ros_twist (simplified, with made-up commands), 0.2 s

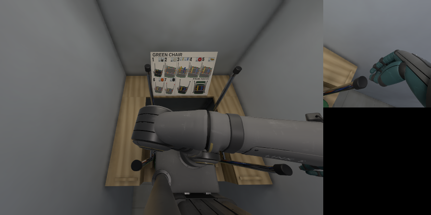R -4 -222 512, -3 1 -100, -25 -97 0, 0, tips 13 34 104, 20 47 105, 5 46 104. Base. Head 0 62. Camera 7 159 835, 47 0 -88, 0 -100 0

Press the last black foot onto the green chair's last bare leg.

twist: {linear: {x: 0.021, y: -0.019, z: 0.179}, angular: {x: 0.03, y: 0.00, z: 0.16}}
gripper: {position: 0.027}
thumb: {thumb_x: 0.002, thumb_y: -0.057, thumb_z: 0.000}
index: {index_x: 0.000, index_y: 0.056, index_z: 0.001}
middle: {middle_x: -0.002, middle_y: 0.058, middle_z: 0.002}
cmd_vel: {linear: {x: 0.000, y: 0.000}, angular: {z: 0.00}}
head: {pan: 0.00, tilt: 0.00}
